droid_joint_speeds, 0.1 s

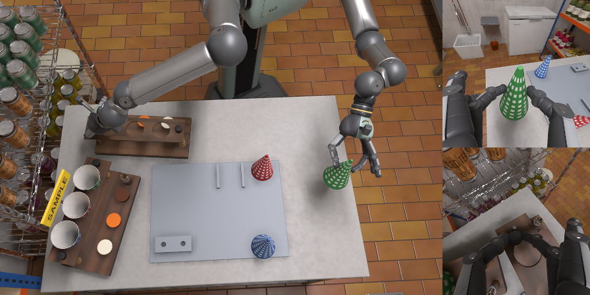R joints 121 16 100 99 26 37 8, 191 -756 188, -48 -31 -82, -54 84 0, 19, tips 0 -20 145, 23 89 140, 0 16 146, -23 86 142. L joints 62 -5 -30 78 -63 -53 158, 710 -166 262, 61 -58 -54, -68 -73 1, 32, tips 0 26 145, 23 -87 141, 0 -24 147, -23 -86 140. Torso joints 710. Base. Camera 849 -660 1255, -34 19 -92, 49 87 1

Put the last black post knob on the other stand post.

[-0.01, 0.05, -0.01, -0.02, 0.00, -0.03, -0.02, 0.97, 0.000, 0.000, 0.000, 0.000, 0.000, 0.000, 0.000, 0.000, 0.000, 0.000, 0.000, 0.000, 0.00, 0.00, 0.00, 0.00, 0.00, 0.00, 0.00, 0.86, 0.000, 0.000, 0.000, 0.000, 0.000, 0.000, 0.000, 0.000, 0.000, 0.000, 0.000, 0.000, 0.000, 0.000, 0.000, 0.00]
